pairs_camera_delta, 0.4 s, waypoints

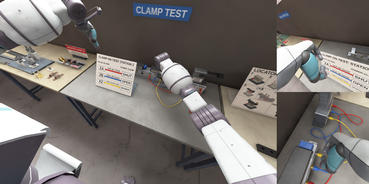R 198 -111 911, -29 22 93, 78 62 10, 3, tips 23 42 133, 27 76 136, 9 56 79. L -268 -294 673, 17 68 72, 41 61 -67, 11, tips 24 -36 133, 26 -81 135, 8 -54 93. Base. Head 22 49. Camera 677, 0 -66 -75

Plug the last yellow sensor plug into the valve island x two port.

R: position x=-1 y=-2 z=-29 rotation rx=-0.2 ry=-0.1 rz=+0.0 grip=+8 thumb thumb_x=+1 thumb_y=-6 thumb_z=+0 index index_x=-1 index_y=+6 index_z=-1 middle middle_x=+0 middle_y=-2 middle_z=+13 | L: position x=+0 y=+0 z=+0 rotation rx=+0.0 ry=+0.0 rz=+0.0 grip=-1 thumb thumb_x=+0 thumb_y=+0 thumb_z=+0 index index_x=+0 index_y=+0 index_z=+0 middle middle_x=+0 middle_y=+0 middle_z=+0 | base forward=+0 left=+0 turn_left=+0.0 | head pan=-0.2 tilt=-0.1
